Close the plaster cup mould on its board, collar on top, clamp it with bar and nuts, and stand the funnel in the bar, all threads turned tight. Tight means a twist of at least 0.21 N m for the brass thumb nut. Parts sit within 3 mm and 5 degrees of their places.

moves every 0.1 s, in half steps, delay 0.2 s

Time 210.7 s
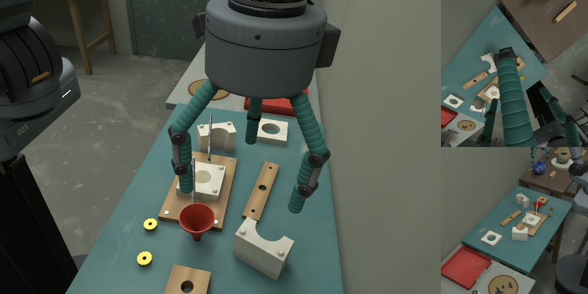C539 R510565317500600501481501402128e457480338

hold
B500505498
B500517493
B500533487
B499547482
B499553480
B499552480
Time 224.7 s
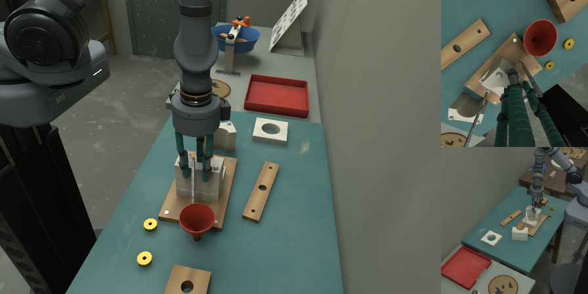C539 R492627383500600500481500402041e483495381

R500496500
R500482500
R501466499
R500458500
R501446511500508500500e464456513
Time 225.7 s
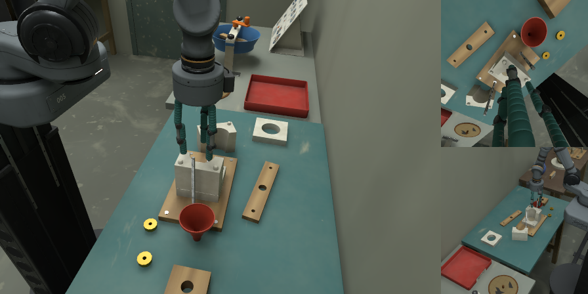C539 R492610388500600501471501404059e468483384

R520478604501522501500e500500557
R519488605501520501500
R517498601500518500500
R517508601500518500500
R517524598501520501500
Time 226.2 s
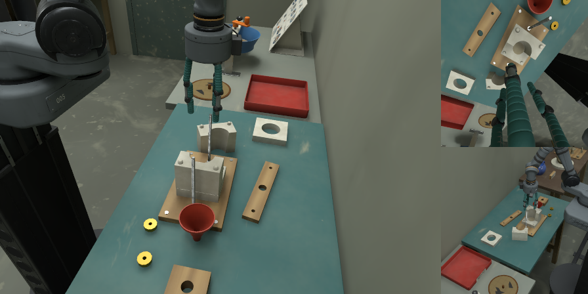C539 R496601414500600500452500412066e464481398

R517540593503522500500
R513558579501522499500
R509574562501522499500
R506576538501518499500
R504566517501512499500
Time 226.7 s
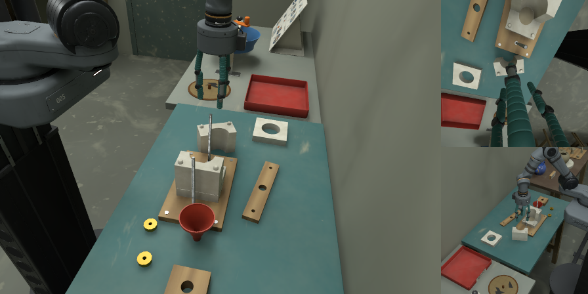C539 R500609439499600499436499423066e473488419

R502544504
R500520500
R500506500
R500502500501500499500
hold
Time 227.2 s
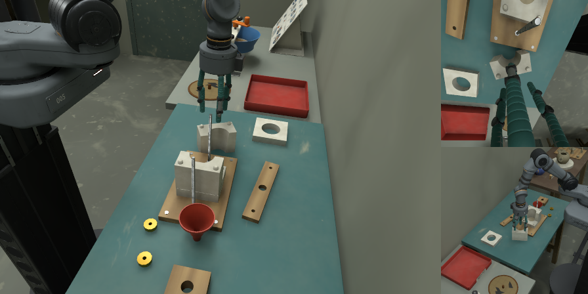C539 R501623444499600500429499430066e481497428

hold
hold
hold
R501498499
hold
hold
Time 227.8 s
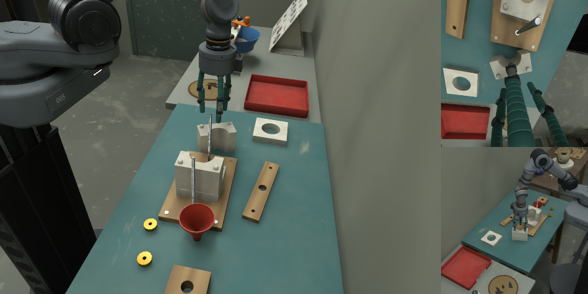C539 R501623444500600500429500430066e481497428

hold
R501520499
R503542497
R501552499
R500552500
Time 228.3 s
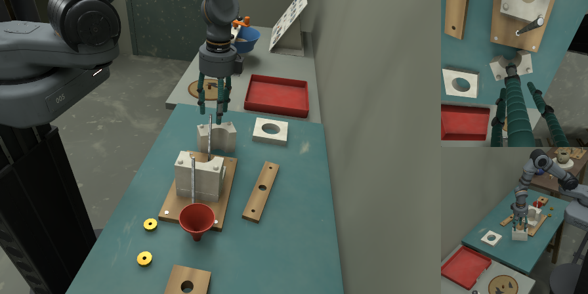C539 R502626444500600500429500430066e482498429

R500544500
R500534500501500499463
R500522500
R500510500500500500500
hold
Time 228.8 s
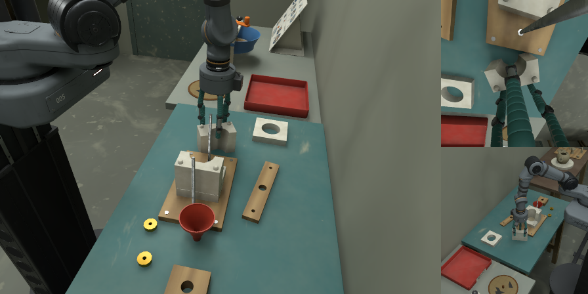C539 R502639444500600500429500430060e488509433

hold
hold
hold
hold
hold
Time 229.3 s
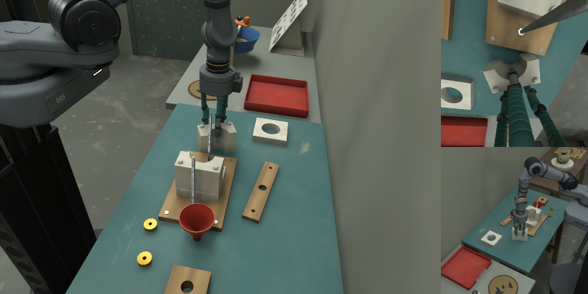C539 R502639444500600500429500430039e488509433

R500466500
R501430499500502500500
R500404494500506500500
R497392492500508500500
R498388485500510500500
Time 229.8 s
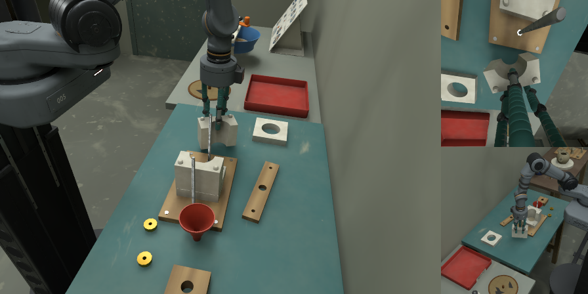C539 R502626443499600500427500432039e483499428

R497392476497512500500
R497396465497514500500
R496398456500514500500
R493406442500516500500
R490416430499518501500
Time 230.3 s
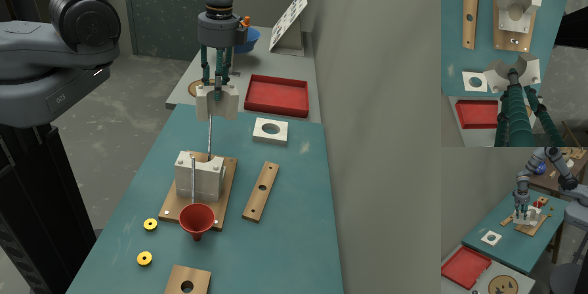C539 R501597436500600500420500440039e466482413

R490440418499520501500
R489468413499522501500
R488512420497524500500
R491552435497524500500
R495584461499518501500
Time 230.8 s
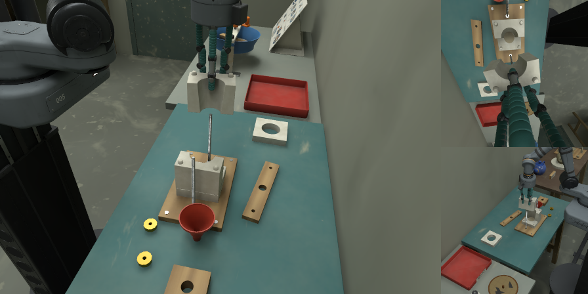C539 R498586415500600501410500457039e455477397

R498600482500514500500
R498606493499508499500
R497602497
R499584501
R499564501
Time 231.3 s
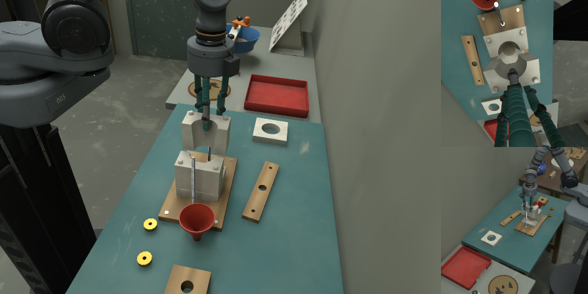C539 R497610409500600500406500467039e470483400

R500538500
R500516500
R500504500
hold
hold
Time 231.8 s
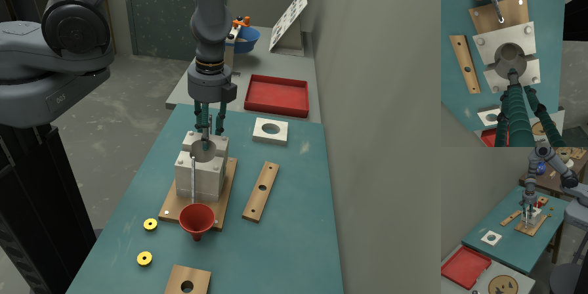C539 R497623409500600500406500467039e483493404

hold
R498502493
R495504488
R497504489500500503500
R498504496
R500506500e501512496
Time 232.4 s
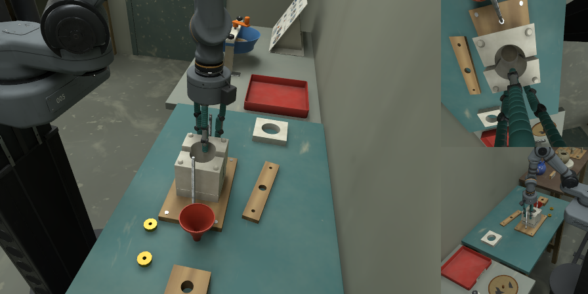C539 R497624408500600500406500467039e484493404

R499510501e500510497
R497510500e503512500
R500508500e501508499
hold
hold
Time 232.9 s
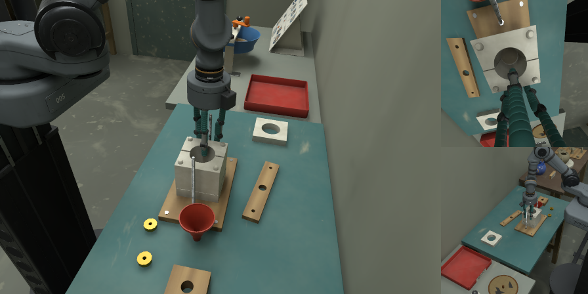C539 R497627407499600500406499467039e485496403

hold
R500502500500500500515
hold
hold
hold
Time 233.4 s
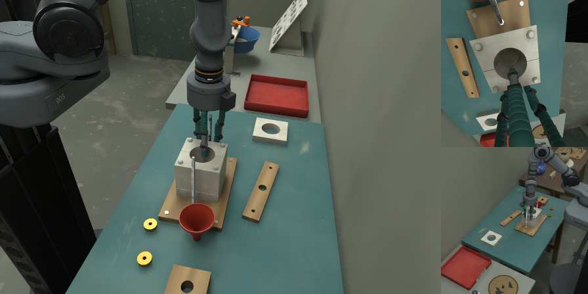C539 R497627407499600500406499467040e485496403

hold
hold
R500482500
R500452500
R503422503500494500500
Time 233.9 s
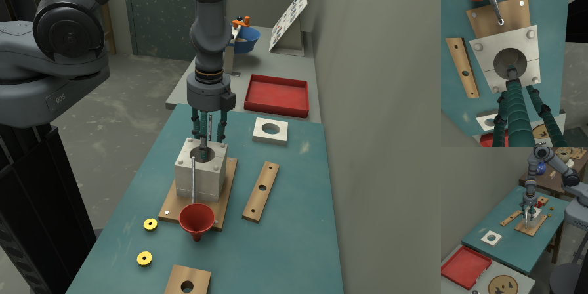C539 R496627407499600500406499467054e485496403

R509404508500482500500
R522406517500472500508
R538422529499468501500
R556448545499466501500
R571478558499464501500
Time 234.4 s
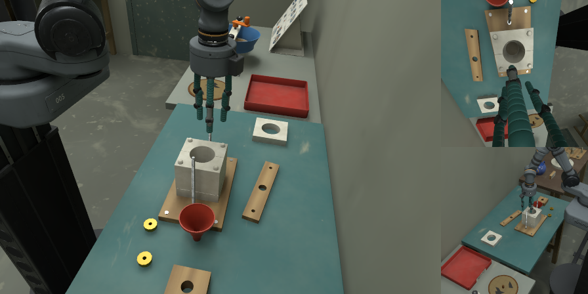C539 R501603411500600500413500451059e469483398

R579504565500464500500
R580526566500466500500
R577540564501468499500
R577550561501470499500
R573558560500472497500
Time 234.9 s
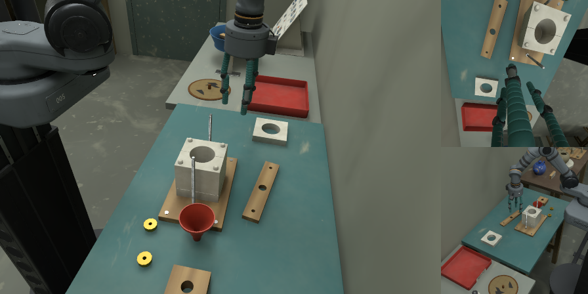C539 R521605428498600500433499426062e482492410

R570564557501472496500
R567568554501472496500
R565572550503470497500
R559576548503468497500
R550576540501466496500
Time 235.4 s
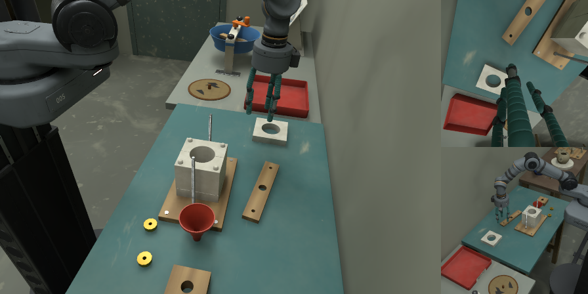C539 R539622443498600500455499411062e498514423

R536568529501468496500
R519552515501476496500
R509534505501486496500
R504518501501494499500
R501506501501498499500
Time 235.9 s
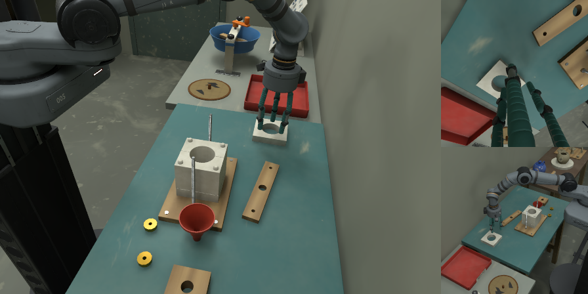C539 R547637449499600500477499403062e503530429

hold
hold
hold
R501528501
R500554503
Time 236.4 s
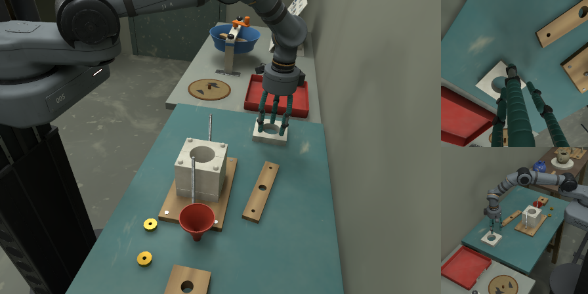C539 R547638449500600500479500402062e503531429

R500560503
R501548501501498499466
R499530499
R499512499
hold
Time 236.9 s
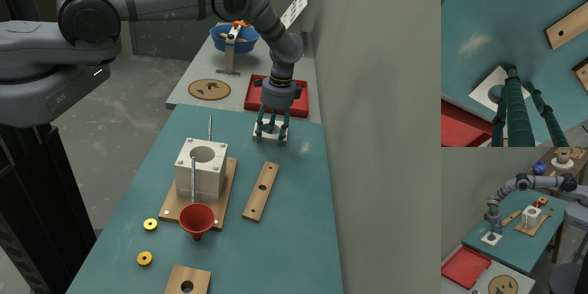C539 R547651450500600501480501402057e505541430

hold
hold
hold
hold
hold
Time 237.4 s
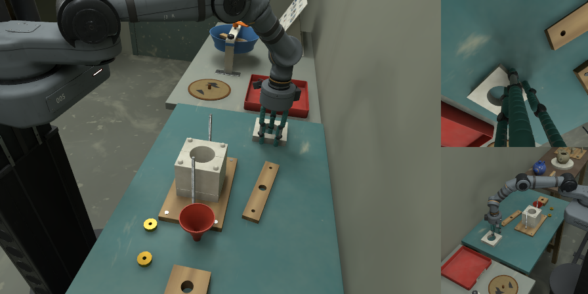C539 R547651450500600501480501402039e505541430

R500470500
R500438497
R491416486
R474410472
R465410458
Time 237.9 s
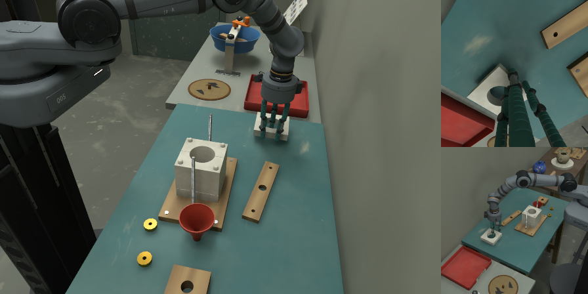C539 R546641448501600501480501402038e503531428

R457418449
R451426443
R450430442
R448432438
R445436435
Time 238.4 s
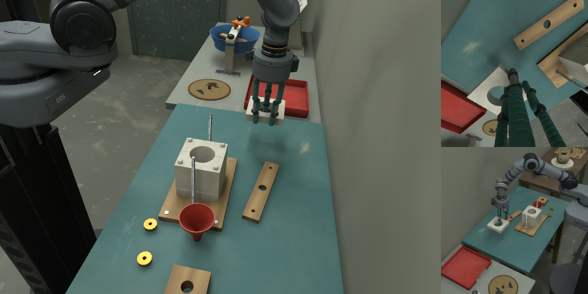C539 R536621436501600501480501402038e496511419

R444440434
R444444431
R442448430497498503500
R438452428
R436458427
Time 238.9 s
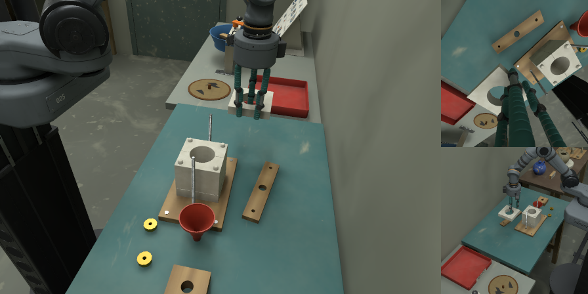C539 R522605418501600501480501402038e482492404

R436464424
R436474421
R436486421
R438506423
R439528427
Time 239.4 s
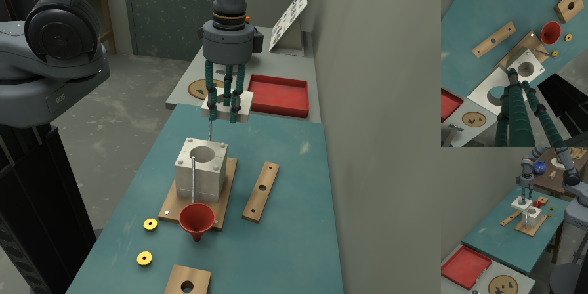C539 R503596396501600500481500402038e462480387

R451556443e511512464
R467576462e540528474
R482572481501498501500e547536486
R494556495e541536493
R499534499e525526496
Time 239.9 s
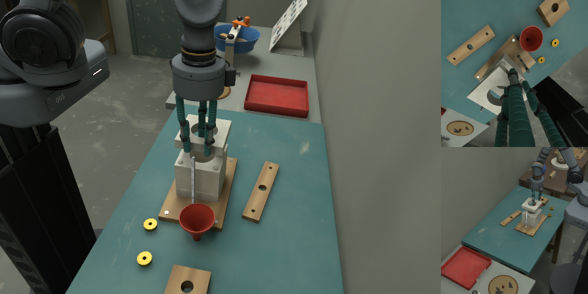C539 R492609383499600499481499402038e464482379

R500516500e507512495
R500506500e503506497
Re501502499
R499500501
hold
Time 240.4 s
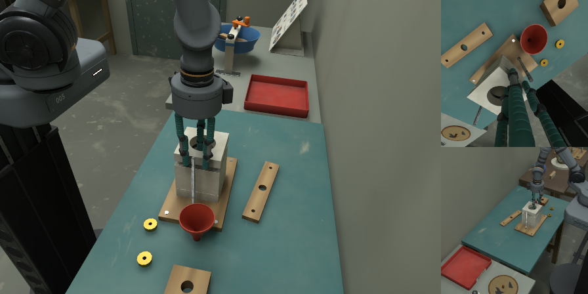C539 R492617382500600500481500402038e470488379

hold
hold
R500502500503500500500
R501506501504500498500
R500510500
R499512501
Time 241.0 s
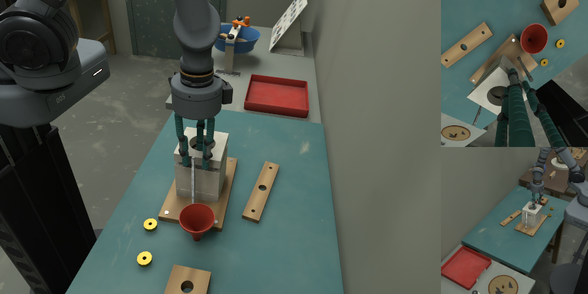C539 R492617382500600500481500402038e471488378

R499510501
R500508500
R500504500
hold
hold
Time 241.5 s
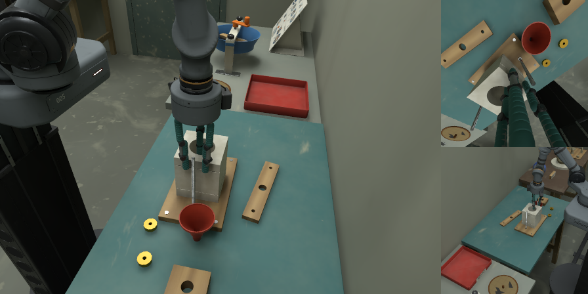C539 R492620383500600501481501402038e473491378

R500502500500500500514
hold
hold
hold
hold
